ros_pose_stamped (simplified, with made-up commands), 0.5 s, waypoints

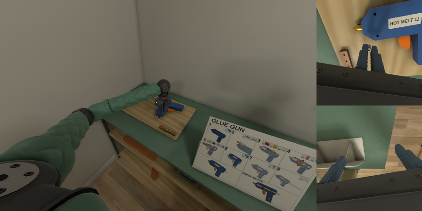R 645 -560 1167, 0 0 -100, 0 -100 0, 110. L 752 214 886, -1 0 -100, 84 -54 -1, 8. Base. Head 20 40. Camera 142 26 1481, 71 26 -65, 34 -94 0
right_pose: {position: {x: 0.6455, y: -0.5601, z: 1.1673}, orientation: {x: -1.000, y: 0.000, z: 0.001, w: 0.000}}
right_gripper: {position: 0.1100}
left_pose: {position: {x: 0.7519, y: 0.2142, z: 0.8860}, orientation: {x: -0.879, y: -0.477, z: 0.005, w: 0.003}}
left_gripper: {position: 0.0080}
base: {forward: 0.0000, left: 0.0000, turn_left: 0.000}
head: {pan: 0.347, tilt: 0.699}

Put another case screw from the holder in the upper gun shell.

right_pose: {position: {x: 0.6448, y: -0.5604, z: 1.1674}, orientation: {x: -1.000, y: 0.000, z: 0.001, w: 0.000}}
left_pose: {position: {x: 0.7768, y: 0.2258, z: 0.8778}, orientation: {x: -0.857, y: -0.515, z: 0.001, w: -0.002}}
left_gripper: {position: 0.0052}
